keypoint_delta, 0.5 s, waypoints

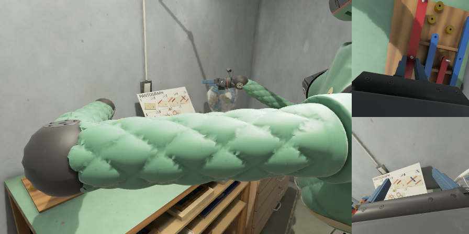R 201 163 1366, -92 7 40, 40 23 89, 110. L -330 391 735, -26 93 -25, -69 0 72, 21. Camera 1345, 0 28 96, 100 0 0

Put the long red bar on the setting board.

R501500500 L570417518503500526458500546
